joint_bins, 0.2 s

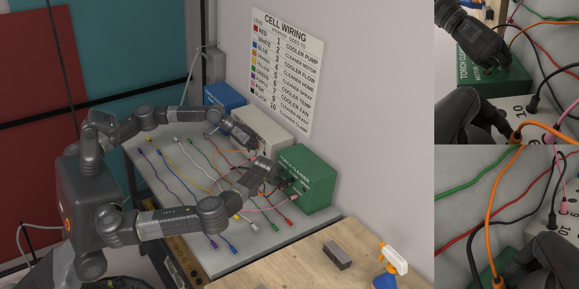R joints 115 33 -106 61 110 -49 -89, 743 -230 57, 71 -26 -66, 0 93 -38, 1, tips 14 35 125, 17 57 126, 7 45 62, -10 43 56, -22 42 51. L joints 111 12 -90 53 106 -43 -69, 742 -15 118, 70 -1 -71, 2 100 -1, 2, tips 18 -33 124, 17 -56 126, 7 -45 62, -10 -44 55, -22 -42 51. Torso joints 172. Base. Camera -131 -1243 1215, 40 70 -59, 87 -49 0

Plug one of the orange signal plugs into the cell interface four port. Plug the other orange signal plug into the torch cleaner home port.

127 127 129 125 129 127 125 0 128 128 128 128 128 128 128 128 128 128 128 128 128 128 128 127 126 129 123 129 126 124 0 127 129 128 128 128 128 128 128 128 128 128 128 128 128 128 128 128 128 128
